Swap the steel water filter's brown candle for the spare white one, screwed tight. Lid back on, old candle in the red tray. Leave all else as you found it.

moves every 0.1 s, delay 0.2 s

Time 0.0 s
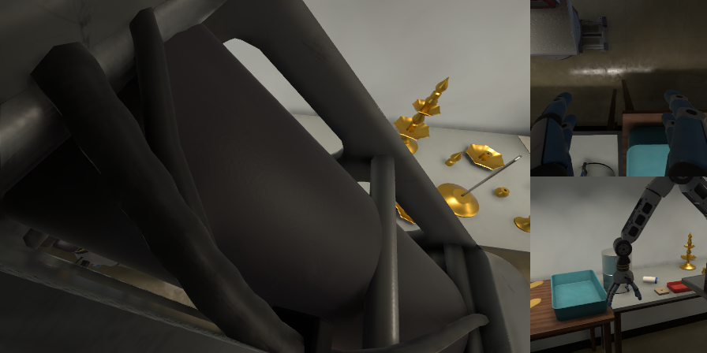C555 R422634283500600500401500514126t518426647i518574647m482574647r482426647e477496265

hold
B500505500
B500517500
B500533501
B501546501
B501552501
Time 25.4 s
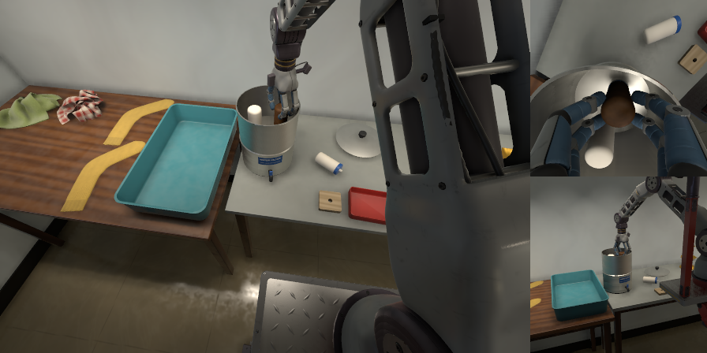C555 R515620402500600500545500411034t518475647i518525646m482524647r482475646e532505325

R500501500500487500500t500516495i500482494m500481493r500518494
R500500500500473500500t500521493i500476490m500475490r500525490
R500500500500460500500t500518494i500478491m500477491r500523491
R500500499500451500500t499516495i500480493m500479492r500519493
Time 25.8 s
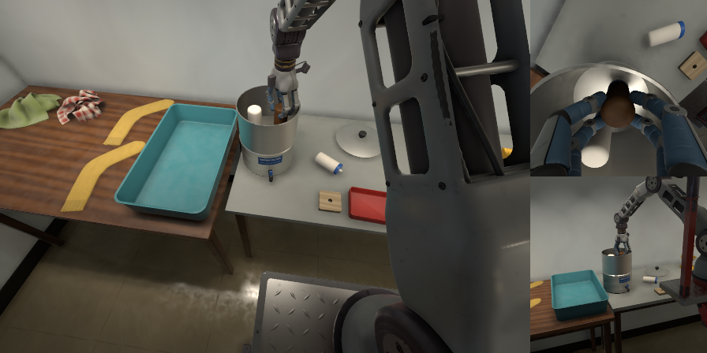C555 R515620402500600500562500422029t519477646i518522646m482521646r482478646e532505325

R500499499500447500500t499516494i500479492r500520492
R500499500500445500500m500478491
R500500500500445500500t499517494i500478491m500477491r500521492
R500500499500446499500t499516494i500479492m500478491r500520492
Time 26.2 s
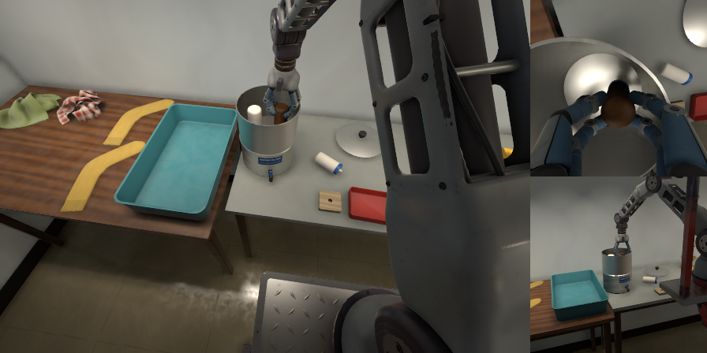C555 R515620402500600500600500498028t519478646i518522646m482521646r482478646e532505325

R500499499500446499500m500478492r500519493
R500499499500446500500t499515495i500480492m500479492
R500500499500446500500
R500500499500446499500r500518493
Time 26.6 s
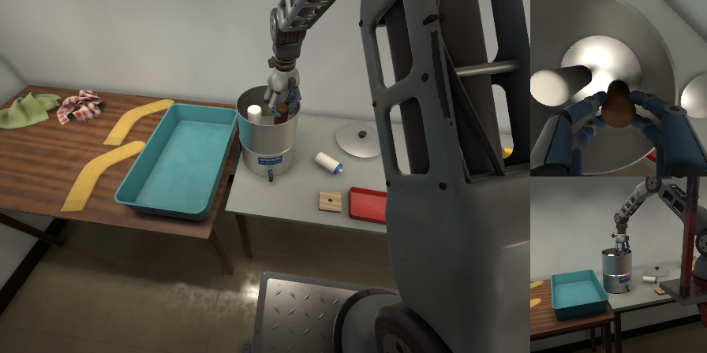C555 R515620402500600501571500571028t519478646i518522646m482521646r482478646e532505324

R500499499500446499500
R500499499499446500500
R500500499499445500500
R500500499500445499500
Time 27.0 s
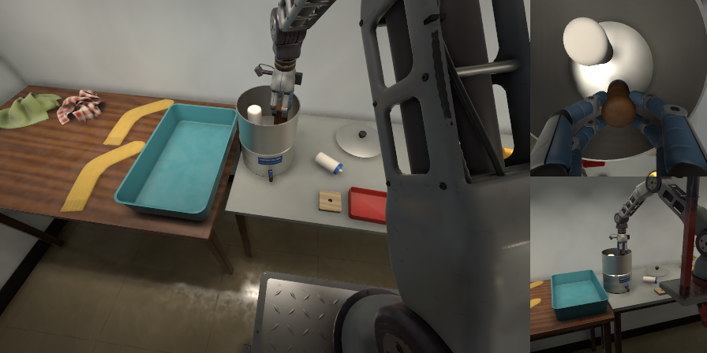C555 R515620402499600500498500600028t519478646i518522646m482522646r482478645e532505325

R500500499500446499500t499514496i501480493m501480493r501517494
R500500499500446500500
R500500499500446500500
R500500499500446499500t499513495i501481493r501516494
